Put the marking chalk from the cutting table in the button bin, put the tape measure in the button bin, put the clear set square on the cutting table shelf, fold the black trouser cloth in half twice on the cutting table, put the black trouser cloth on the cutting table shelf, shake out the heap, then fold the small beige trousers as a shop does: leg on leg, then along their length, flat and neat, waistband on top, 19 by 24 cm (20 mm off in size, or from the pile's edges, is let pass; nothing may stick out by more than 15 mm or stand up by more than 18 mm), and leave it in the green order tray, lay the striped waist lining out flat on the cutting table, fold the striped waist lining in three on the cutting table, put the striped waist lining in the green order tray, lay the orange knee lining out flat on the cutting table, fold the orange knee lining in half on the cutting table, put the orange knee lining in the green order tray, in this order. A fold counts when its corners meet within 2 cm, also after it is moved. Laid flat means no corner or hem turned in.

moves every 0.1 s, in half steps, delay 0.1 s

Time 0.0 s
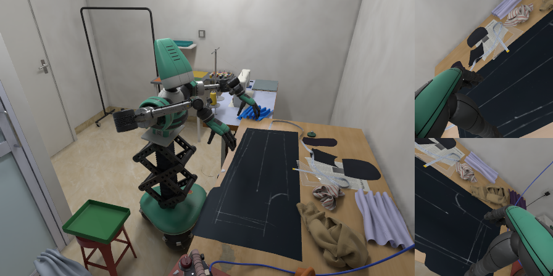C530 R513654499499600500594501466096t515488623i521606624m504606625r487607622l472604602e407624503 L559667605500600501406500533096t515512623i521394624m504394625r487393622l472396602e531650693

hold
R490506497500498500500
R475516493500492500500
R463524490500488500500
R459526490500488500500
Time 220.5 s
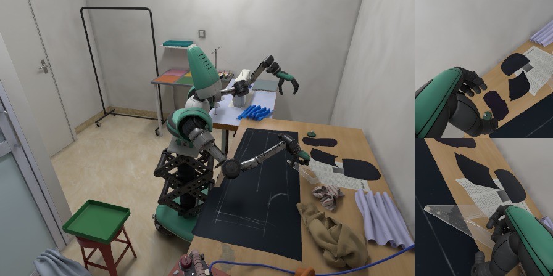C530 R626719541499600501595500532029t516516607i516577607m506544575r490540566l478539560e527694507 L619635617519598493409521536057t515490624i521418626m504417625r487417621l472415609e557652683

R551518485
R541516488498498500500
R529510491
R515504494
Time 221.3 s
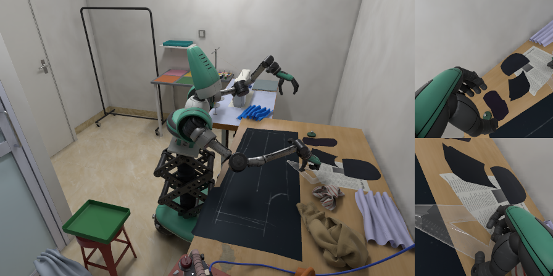C530 R638723537500600500594500534029t516516607i516577607m506544575r490540566l478539560e535690514 L619635617519598493409521536057t515490624i521418626m504417625r487417621l472415609e557652683

R498504500
R496510498
R494518499
R494522499
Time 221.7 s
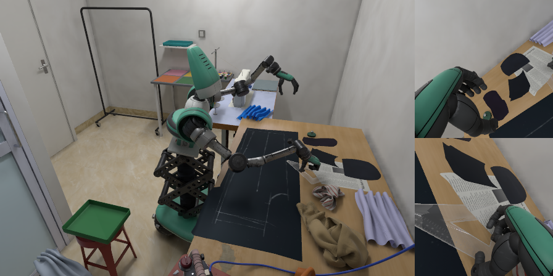C530 R638724537500600500594500534029t516516607i516577607m506544575r490540566l478539560e535691514 L619635617519598492409521536057t515490624i521418626m504417625r487417621l472415609e557652683

R494526499
R496524496
R496520496
R496514498
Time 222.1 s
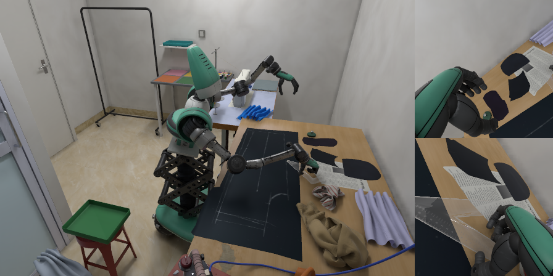C530 R637730537500600500594500534029t516516607i516577607m506544575r490540566l478539560e533693513 L619635617519598493409521536057t515490624i521418626m504417625r487417621l472415609e557652683

hold
hold
hold
R500502500
R500504500
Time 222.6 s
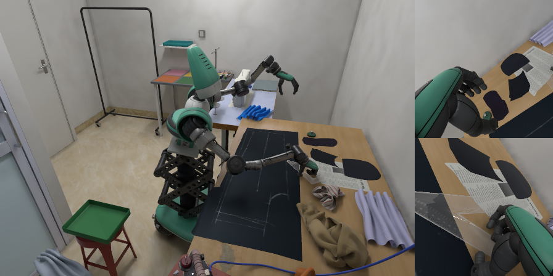C530 R636731536500600500594500534029t516516607i516577607m506544575r490540566l478539560e532694513 L619635617519598493409521536057t515490624i521418626m504417625r487417621l472415609e557652683

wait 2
R498500500
hold
R500500500
R500502500
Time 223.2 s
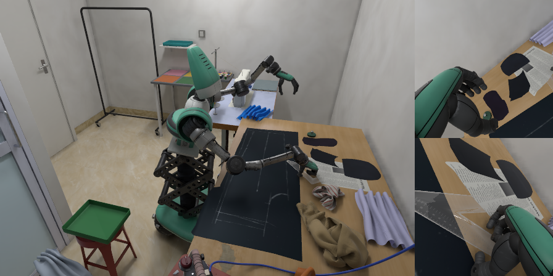C530 R636732536500600500594500534029t516516607i516577607m506544575r490540566l478539560e532694513 L619635617519598493409521536057t515490624i521418626m504417625r487417621l472415609e557652683

R500504500
hold
hold
R500504500
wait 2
Rt500505499i500495500
hold
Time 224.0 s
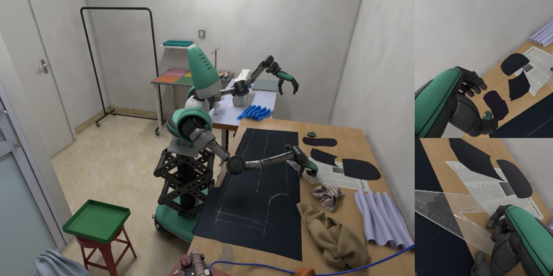C530 R636733536500600500594500534029t516516607i516577607m506544575r490540566l478539560e532694513 L619635617519598492409521536057t515490624i521418626m504417625r487417621l472415609e557652683

Rt501505500i501495500
Rt501503500i501495500
hold
Ri500496500
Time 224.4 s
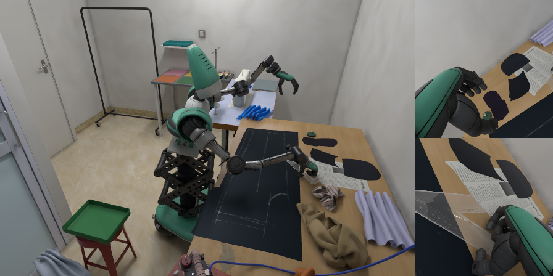C530 R637733536500600500594500534022t516521606i517572607m506544575r490540566l478539560e532694513 L619635617519598493409521536057t515490624i521418626m504417625r487417621l472415609e557652683

Rt500497500i499500500
Rt499500500i500498500m500500498r500500499l501500499
Rt500502499i501497499m500500497r500500497l501500497
Rt500503499i501496499
Rm500500497r500500497
